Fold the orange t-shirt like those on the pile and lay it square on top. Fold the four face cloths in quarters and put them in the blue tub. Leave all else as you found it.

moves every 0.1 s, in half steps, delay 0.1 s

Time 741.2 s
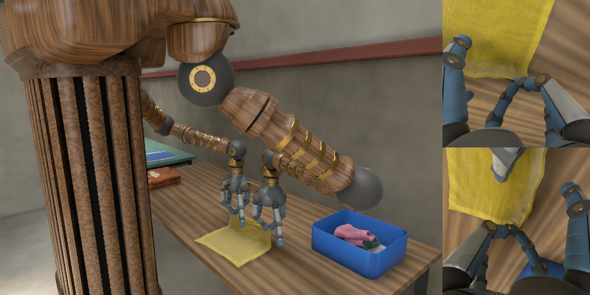C512 R543643512494600501598505522000t500492675i616500677m500512674r385500677e584569413 L512643549494600501403495478000t500508675i615500677m500494672r385500677e430551602

R461478470504500493500e500498487 L461480470505500494500e478494505
R460482467504500493500e501498489 L460482467504500493500e476496504
R459488466504500493500e497502488 L459486466504500493500e475502501
R457492466504500491500e495508488 L457492466505500494500e476506499
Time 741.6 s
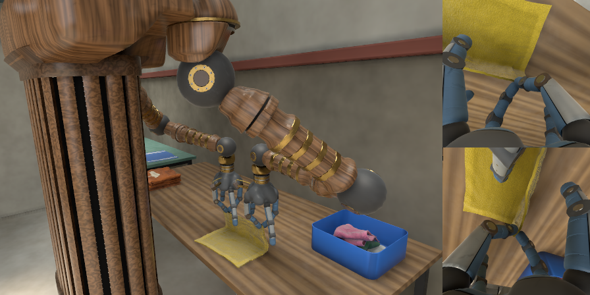C512 R536638505500600505598499522000t500492675i616500677m500512674r385500677e584569410 L505638543500600504402501478000t500508675i615500677m500494672r385500677e424550603

R457496466504500491500e494508490 L457498466506500492500e477508498
R457502466504500493500e493510492 L458502464504500491500
R457508466504500493500e492512494 L458506464504500493500
R459510466504500491500e491512496 L459510466505500494500
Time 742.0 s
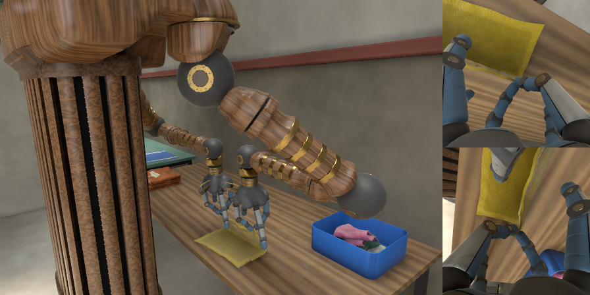C512 R527637498506599508597492521000t500492675i616500677m500512674r385500677e582571407 L496636536507599508403508478000t500508675i615500677m500494672r385500677e418552602

R462514468504500493500e490512497 L462514468505500494500
R465518472504500493500e490512497 L464518469504500493500
R468522473504500493500e489512499 L468522473503502495500
R469524476503500495500e489512499 L471524477503502495500
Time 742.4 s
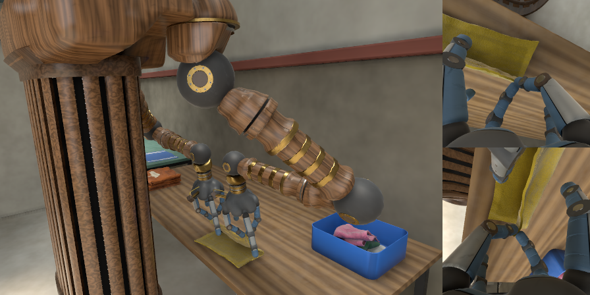C512 R519639492512599512597486521000t500492675i616500677m500512674r385500677e580573406 L488639529512599512403515479000t500508675i615500677m500494672r385500677e414556600

R473528478503500495500e491510500 L475526479503500495500
R478528481 L477528482502500496500
R483528485502500496500 L481528484504500497500
R486528489502500496500 L484528488504500497500
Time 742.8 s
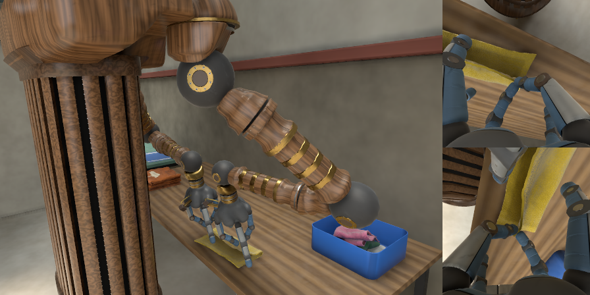C512 R514645487516598514596481520000t500492675i616500677m500512674r385500677e578576406 L483645525516598513404519480000t500508675i615500677m500494672r385500677e412559598

R487526489 L487526489
R491526491501500498500 L490526493501500498500
R494524495 L494524495
R495522496 L495522496
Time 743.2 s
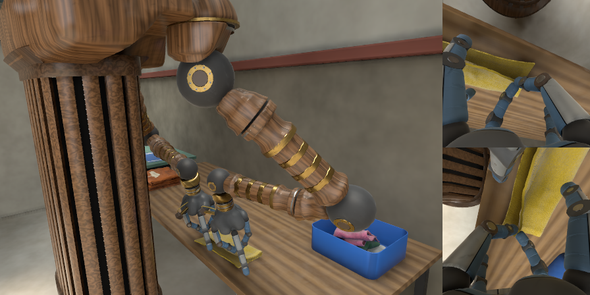C512 R511651485518597515596479520000t500492675i616500677m500512674r385500677e576577406 L480650523518597515404521480000t500508675i615500677m500494672r385500677e411562596

R495518496 L497518496
R497516496 L497516496
R498510499
L498504499
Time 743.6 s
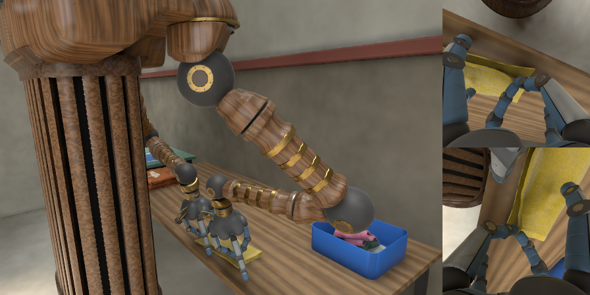C512 R511654485518597515596479520000t500492675i616500677m500512674r385500677e575578406 L480654522518597515404521480000t500508675i615500677m500494672r385500677e411563595

hold
L498502499501500498500
R501500498501500498500
hold
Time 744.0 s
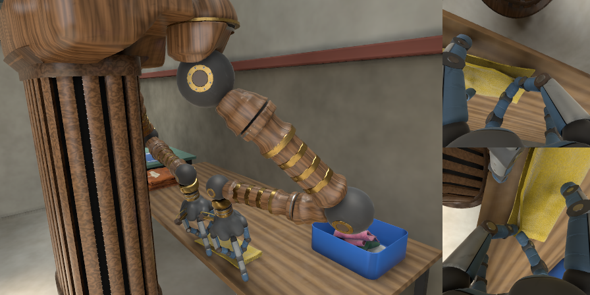C512 R511655485518597515596479520000t500492675i616500677m500512674r385500677e575578406 L479655522519597516404521480000t500508675i615500677m500494672r385500677e411563595

R498502499
hold
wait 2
R497502496499500502500t500510493i503500499m500483489r497500499 L496500498499500502500t500490493i503500499m500513491r497500498
R494502495498500504500t500502498i515500492m500493496r485500493 L492502498496500503500t500498498i514500493m500503498r485500492
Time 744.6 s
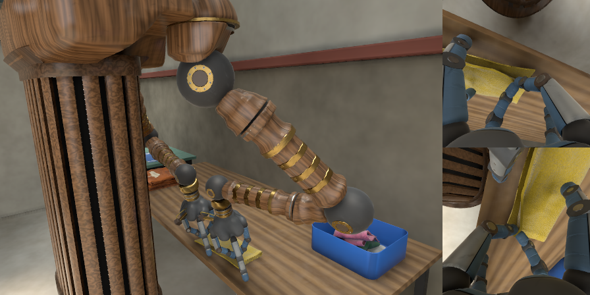C512 R511655485519597515595478520000t500492675i616500677m500512674r385500677e575578406 L479655522519597516404522480000t500508675i615500677m500494672r385500677e410563595

R494502495498500504500t500492503i517500491m500504503r481500490 L490502497496500503500t500508503i521500487m500491505r478500487
R492502494496500503500t500488504i526500482m500509505r478500486 L490502497498500504500t500511504i524500484m500487507r474500483
R492502494496500503500t500485504m500513505r484500489 L490502497498500504500t500512503i518500487m500485506r482500487
R493502496498500504500t500493502m500508503r487500490 L492502498496500503500t500506502i512500491m500492503r489500491
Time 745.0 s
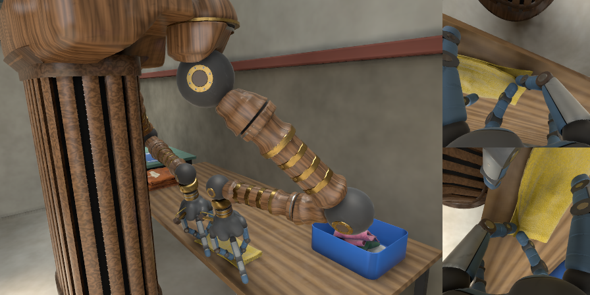C512 R509655484517598513596481520009t500485677i633500668m500514676r367500668e575579405 L478655522516598514404519480006t500514677i634500666m500488676r365500666e410563596

R494502495498500504500t500495501m500507501 L489502499496500505500t500507500m500492501
R492502494496500505500t500499500m500502500 L490502497t500502500m500497500
R492502494t500496500m500505500 L490502497498500504500t500506500m500493500
R494502495498500504500t500498500m500502500e503498504 L490502497498500504500t500502500m500497500
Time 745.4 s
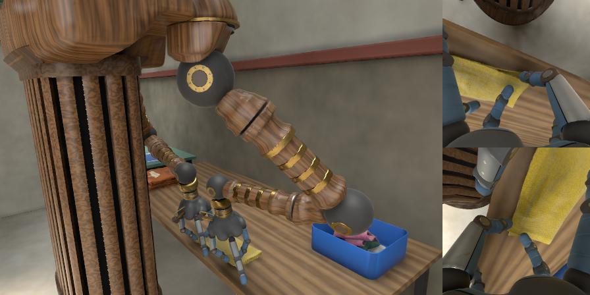C512 R508655483514598511597484521028t500476679i645500658m500524679r355500658e574579405 L476655522514598511403516479026t500523679i646500658m500478679r354500657e409562596

R492502494498500504500t500495500m500505500 L490502497496500503500t500506500m500493500
R494498495496500505500t500498500m500502500 L490500497496500505500
R499480493496500505500t500494500m500506500 L494492499
R504462491495500506500t500498500m500502500 L495484502498500504500
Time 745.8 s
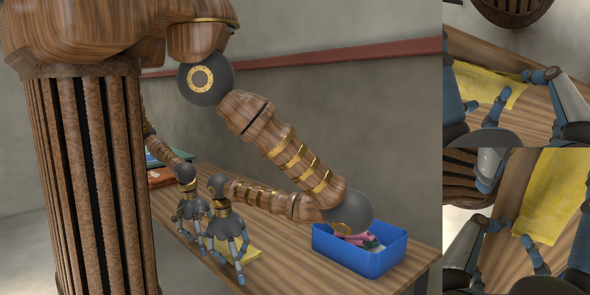C512 R507655482511599509597487521036t500472679i645500658m500528679r354500658e575579405 L474655521511599509403513479037t500528679i646500657m500472678r354500657e408561597

R506460492494498508500t500494500m500507500 L496478505497500505500
R505468494494494508500t500499500m500502500 L496474505496500505500
R507480495496488505500t500493500m500507500 L495474506496500505500
R507488495497480501500 L492474507496500505500
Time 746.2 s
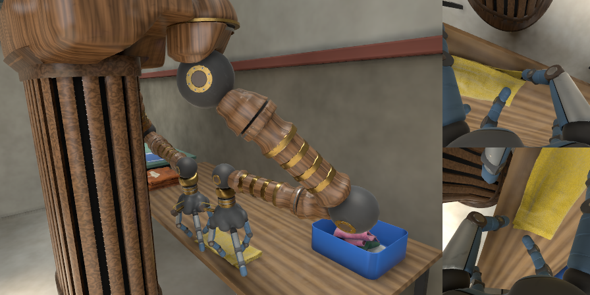C512 R508647480506600505597493524046t500467679i645500658m500533679r354500658e577576403 L473650522508599506403509479040t500529679i646500657m500470679r354500657e407558599

R507490495497476501500m500505500 L490476511498502504500
R507492495497476501500 L489480513498506504500
R506496496497484501500 L493488510
hold
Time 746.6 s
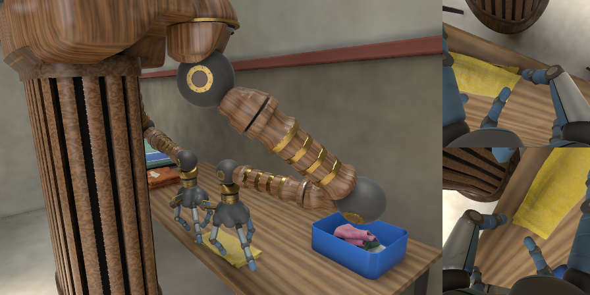C512 R509644479504600504592495539056t500462679i645500658m500538679r354500658e582571405 L471645524505600504402506481040t500529679i646500657m500470679r354500657e406552602

hold
hold
hold
R502502501500494500500t500498500m500502500e510488507 L493492510500504500500
R504500502500488500500 L487484522499508502500
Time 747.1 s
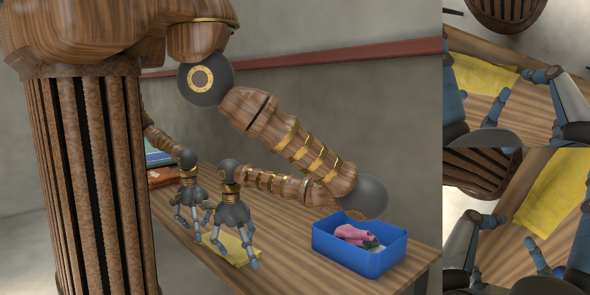C512 R510644479503600503591496542057t500462679i645500658m500538679r354500658e582570406 L471644525505600504402505481040t500529679i646500657m500470679r354500657e405551602

R505498503500484500500 L484480532499510502500
R506500501499482502500 L483480534499510502500
R508500502499480502500 L481480540498510504500
R508500502499478502500 L481482544498510504500e479430521
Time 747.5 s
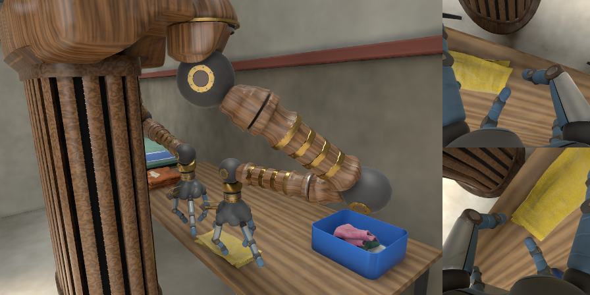C512 R511644480503600503585496552060t500460679i645500658m500540679r354500658e586566408 L468640531504600503401504488040t500529679i646500657m500470679r354500657e402541606

R507498504497474501500 L483484548499510502500e480428519
R509500504498472499500 L483484549499512502500
R507500504497472501500 L481486553498512504500
R510500503497470501500 L479486552498512504500
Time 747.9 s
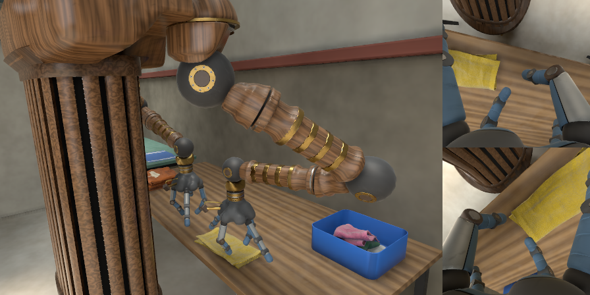C512 R513644481502600502574497567061t500460679i645500658m500540679r354500658e589561412 L464636542502600502400502496040t500529679i646500657m500470679r354500657e396526610

R507500504499470502500 L481486548499512502500
R509500504499468502500e519464525 L482488547499512502500
R505502503497468501500e519462529 L483490545499514502500
R507502504500466500500 L485490544500516500500
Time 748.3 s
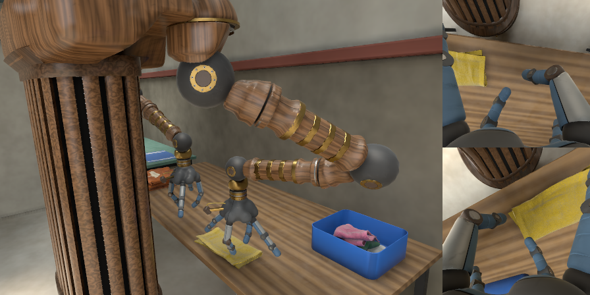C512 R515644482500600501556499583061t500460679i645500658m500540679r354500658e593554417 L459633553500600500400500505040t500529679i646500657m500470679r354500657e391511611

R505502503500466500500 L485490544500518500500e471458495
R503504504500466500500 L483490543500518500500e454474489
R505504504500464500500 L483490543500516500500e452484485
R505506504500464500500 L486492542500516500500e456490485
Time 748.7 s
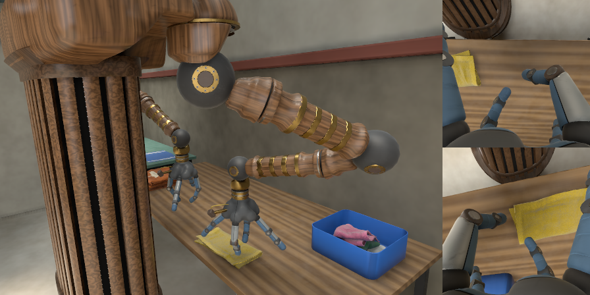C512 R516644483500600500533500594061t500460679i645500658m500540679r354500658e596547423 L456631563500600500402500519040t500529679i646500657m500470679r354500657e385501610

R505508504500466500500 L487494540500516500500e474480490
R505510504500466500500 L488492539503516499500e487468494
R503510504500466500500 L490492539503514499500e476480490
R501510503500466500500 L489494537500514500500e469494487
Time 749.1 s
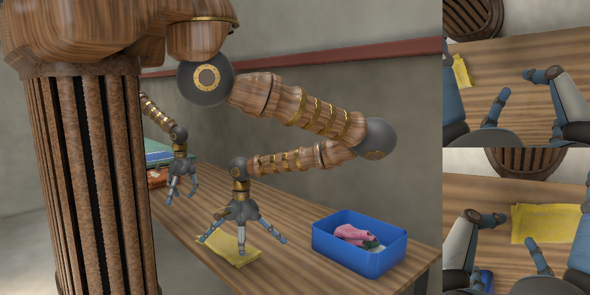C512 R517645484500600500506500600061t500460679i645500658m500540679r354500658e598540429 L453629572500600500405500531040t500529679i646500657m500470679r354500657e378496608

R501510503500466500500 L488496534500514500500e478486491
R503512504500468500500 L491496533500514500500e491478496
R503512504500468500500 L491498531500512500500e482496491
R501512503500470500500 L493498528500510500500e470512488
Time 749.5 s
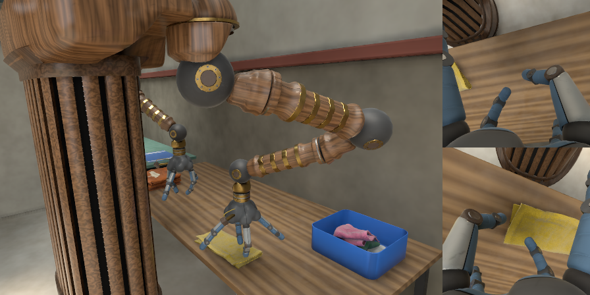C512 R518648486501600500481500598061t500460679i645500658m500540679r354500658e598535436 L451628580500600500409500541040t500529679i646500657m500470679r354500657e374493606

R499512502500472500500 L492498525503510499500e478502491
R499512502500472500500 L493498523503510499500e493490496
R499514502500474500500 L495500520500508500500
R499512502500478500500 L497500516500506500500
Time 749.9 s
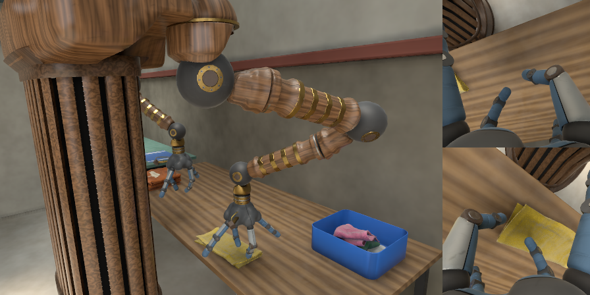C512 R518650487500600500459500591061t500460679i645500658m500540679r354500658e598531442 L449627587500600500412500548040t500529679i646500657m500470679r354500657e369493604

R499510502500480500500
R497510501500480500500 L497500501
R497510501500484500500
R499508502500486500500
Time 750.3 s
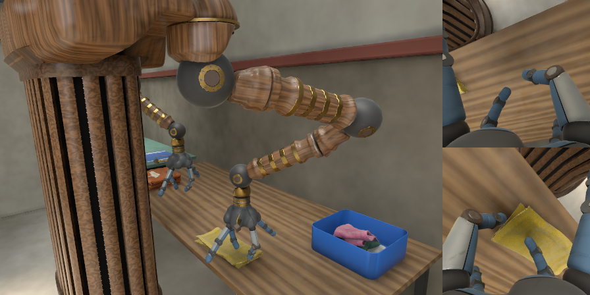C512 R518652487500600500444500583061t500460679i645500658m500540679r354500658e597530446 L449627589500600500414500551040t500529679i646500657m500470679r354500657e369491604

hold
R499502497
hold
hold
hold
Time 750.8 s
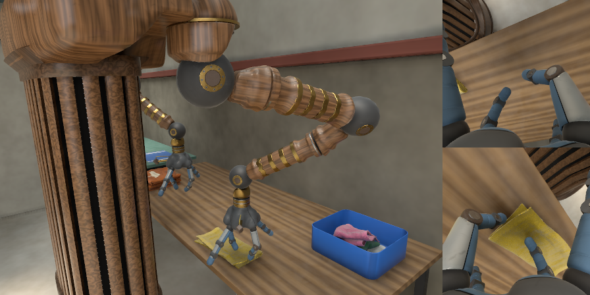C512 R518653488500600500439500579061t500460679i645500658m500540679r354500658e596529448 L449627589500600500414500551040t500529679i646500657m500470679r354500657e369491604

hold
L500500496
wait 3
R499506497502500501500
R499512497504500502500
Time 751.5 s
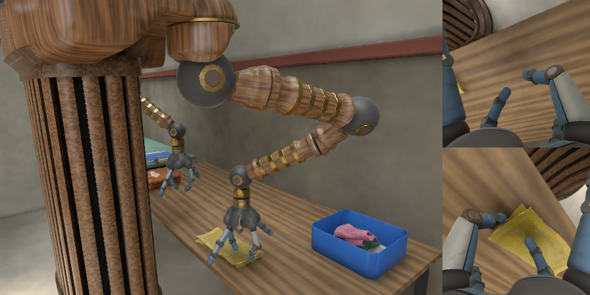C512 R518653488500600500439500580061t500460679i645500658m500540679r354500658e596529448 L449627589500600500414500551040t500529679i646500657m500470679r354500657e369491604

R501518498505500504500
R501520498506500505500
R501520498507500504500
R500520500505500503500
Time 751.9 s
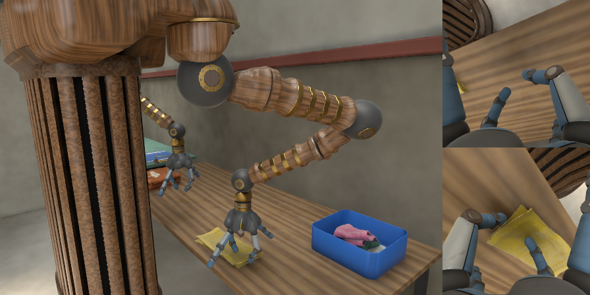C512 R517657488498600503439496580061t500460679i645500658m500540679r354500658e597531445 L449627589500600500414500551040t500529679i646500657m500470679r354500657e369491604

R498518499505500504500
R499514497t500503500m500498500
R498512499504500502500t500504499i499500501m500495499
R496512503t500509497i495500505m500487495r504500503
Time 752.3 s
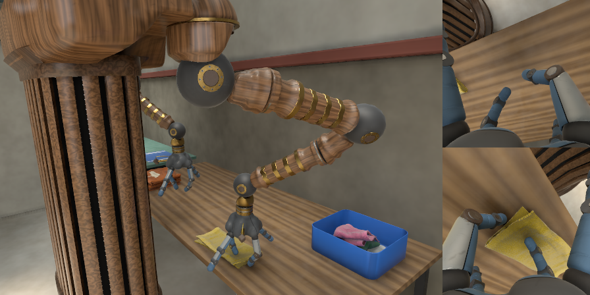C512 R518659488496600506440493579059t500461679i645500658m500540679r354500658e597533442 L449627589500600500414500551040t500529679i646500657m500470679r354500657e369491604

R496512505t500514494i492500506m500479491r507500506
R496510505503500504500t500513495i492500506m500480491r508500507
R496506503t500514494i492500506m500480490r508500506
R496502503504500502500i492500506m500487494r508500506
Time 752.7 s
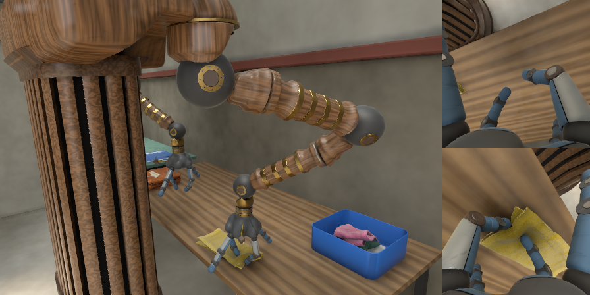C512 R517661489495600507439492579029t500474674i638500664m500522672r360500663e597535442 L449627589500600500414500551040t500529679i646500657m500470679r354500657e369491604

Rt500508498i492500505m500491497r508500506e500498500
R497500501t500505499i492500505m500495499
R496502503502500501500t500504500i492500505m500495500
R495502502504500502500t500506498i492500505m500493498
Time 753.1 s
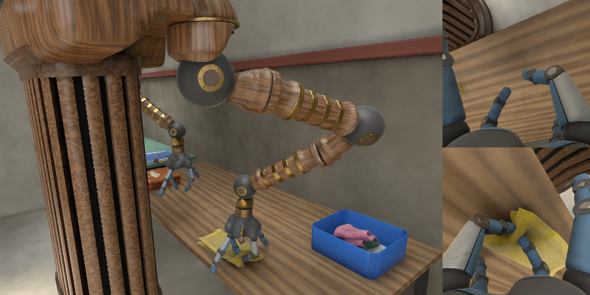C512 R516661490494600508439490579007t500484671i629500670m500511667r371500671e597535442 L449627589500600500414500551040t500529679i646500657m500470679r354500657e369491604

R496502503t500507500i491500505m500494500r501500500
R496502503502500501500t500505502i492500504m500498503
Rt500503502m500501504
Rt500502502i495500502m500501504r505500503
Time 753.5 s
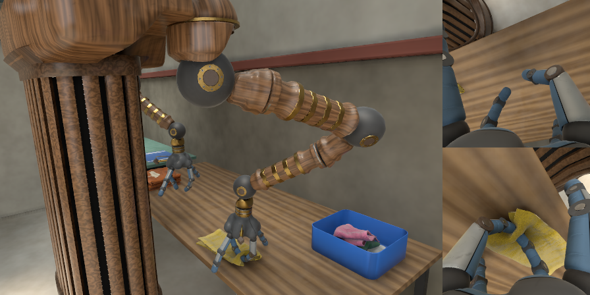C512 R516661491493599509440488579005t500485674i620500675m500510670r372500671e597535441 L449627589500600500414500551040t500529679i646500657m500470679r354500657e369491604

Rt500502502i498500501m500501504r506500503
Rt500501502i503500499m500502504r504500502
Rt500500501i508500496m500502503r499500499
Rt500499501i512500494m500502502r494500496
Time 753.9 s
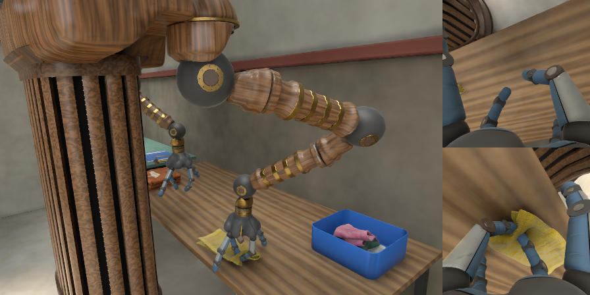C512 R516660491493599510440488579005t500487677i617500677m500512675r377500674e597535441 L449627589500600500414500551040t500529679i646500657m500470679r354500657e370491604

Rt500498501i511500493m500502502r493500495
Rt500497501i511500493m500504502r491500494
Rt500493502i514500490m500507503r487500491
Rt500491502i514500490m501510503r485500489
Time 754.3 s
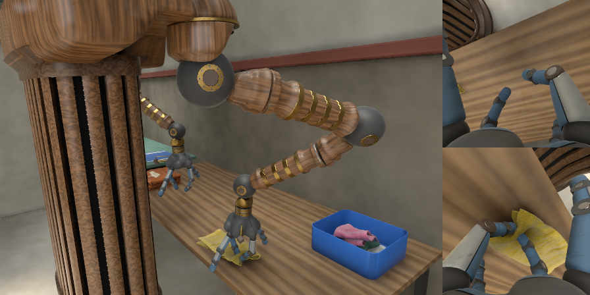C512 R515660491493599510439488579006t500487677i629500670m499512676r370500669e597535441 L449627589500600500414500551040t500529679i646500657m500470679r354500657e370491604

Rt500491503i512500491m501511504r488500491
Rt500490503i507500494m501511504
Rt500495503m500506503
Rt500500501i500500499m500498500r501500501
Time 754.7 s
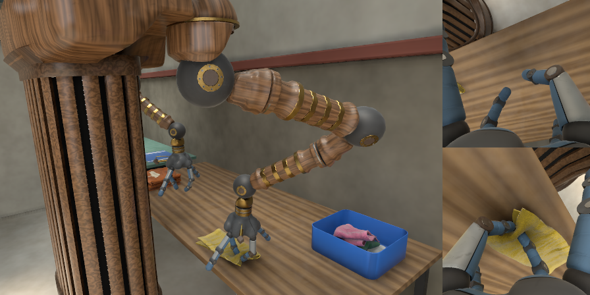C512 R515660491493599510440488579015t500483676i644500659m500518676r355500658e597535441 L449627589500600500414500551040t500529679i646500657m500470679r354500657e369491604

Rt500507497i494500505m500488494r506500505
R499510497t500513493i493500506m500479488r508500506
Rt500514492i492500506m500479487r508500506
Ri492500506m500483489r508500506
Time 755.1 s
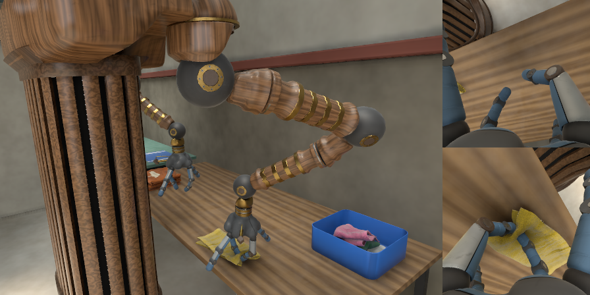C512 R515660491493599510440488579005t500487675i641500662m500511673r359500662e597535441 L449627589500600500414500551040t500529679i646500657m500470679r354500657e369491604

Ri492500506r508500506
R499506497t500511493i492500505m500483489r508500505
R498506499i492500505r508500505
Ri492500505r508500505
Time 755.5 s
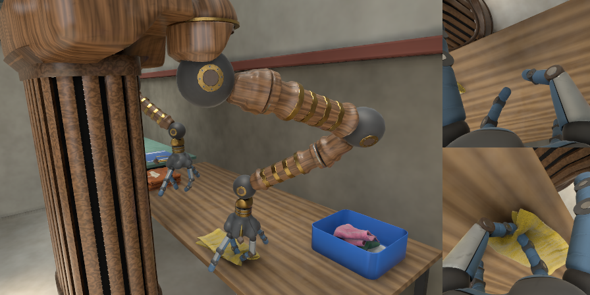C512 R515661491493599510440488579003t500488674i632500668m500511673r369500669e597535441 L449627589500600500414500551040t500529679i646500657m500470679r354500657e369491604

Ri492500505r508500505
Ri491500505r509500505
R498506499i492500504
Rr505500502
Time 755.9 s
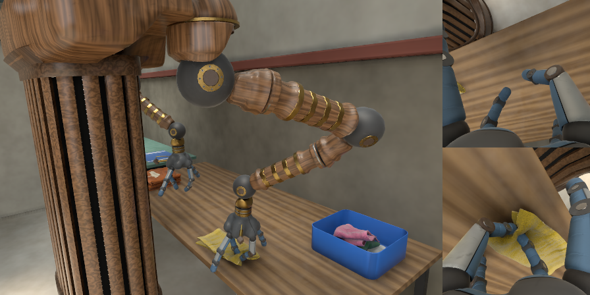C512 R515661491493599510440488579003t500488674i622500674m500510673r378500674e597536441 L449627589500600500414500551040t500529679i646500657m500470679r354500657e370491604

Ri496500502r503500501
R496506498r503500501
R496500498
R498492499
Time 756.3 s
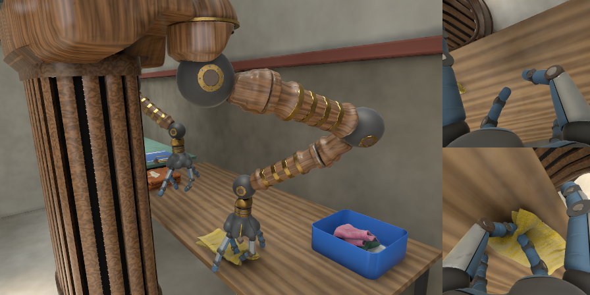C512 R515660491493599510440488579003t500488674i616500677m500510673r384500677e597536441 L449627589500600500414500551040t500529679i646500657m500470679r354500657e370491604

R498482499
R496476500
R496472503
R496470505
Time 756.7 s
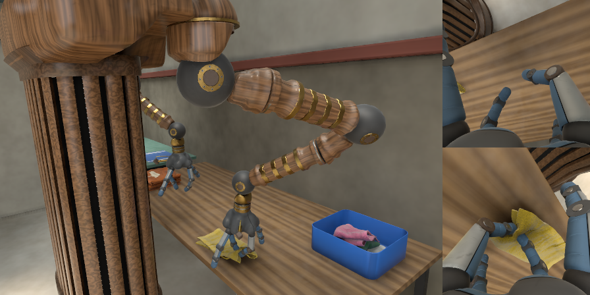C512 R514656492493599510440488579003t500488674i615500677m500510673r384500677e597534441 L449627589500600500414500551040t500529679i646500657m500470679r354500657e369491604

R492468507e505476512
R489470508e505478513
R493480505e502486510
Re501496503
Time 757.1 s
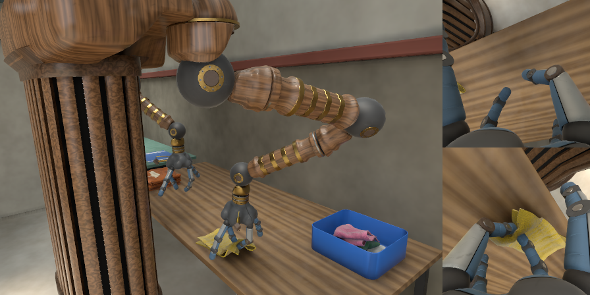C512 R513649494493599510440488579003t500488674i615500677m500510673r384500677e598529444 L449627589500600500414500551040t500529679i646500657m500470679r354500657e369491604

hold
hold
hold
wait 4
R493488505
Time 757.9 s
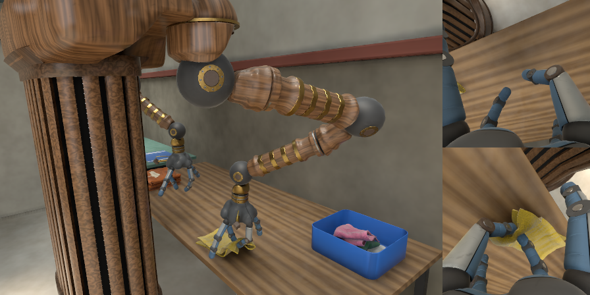C512 R513649494493599510440488579003t500488674i615500677m500510673r384500677e598529444 L449627589500600500414500551040t500529679i646500657m500470679r354500657e369491604

R487472514
R481468520
R481472522e493482532
R477474524496500498500e487484545
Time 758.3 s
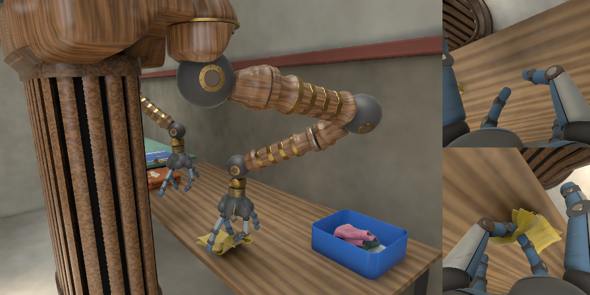C512 R510643497493599510440488579003t500488674i615500677m500510673r384500677e597527447 L449627589500600500414500551040t500529679i646500657m500470679r354500657e369491604

R476478526494500495500e479490557
R474486530490500493500
R473490532486500491500
R472494531484500488500
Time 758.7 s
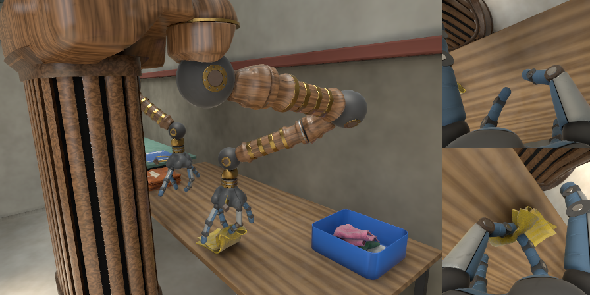C512 R505639503497600504439495579003t500487675i615500677m500510673r384500677e593525459 L449627589500600500414500551040t500529679i646500657m500470679r354500657e369491604

R472500531485500486500
R473508529483500485500
R475512528480500486500e437508578
R475516528482500487500e435508573
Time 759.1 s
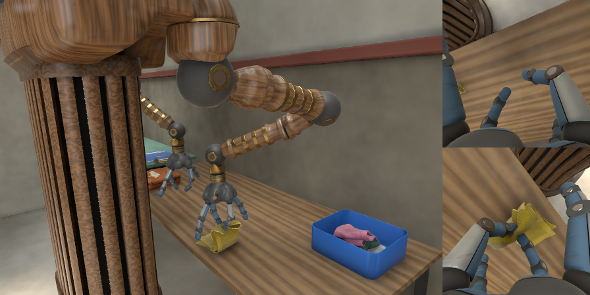C512 R499639510508599490440512579003t500487675i615500677m500510673r384500677e582525476 L449627589500600500414500551040t500529679i646500657m500470679r354500657e370491604

R477520524485500486500e438512563
R481524520485500486500e441518553
R483526516486500489500t500512493e442520545
R486528515487500489500
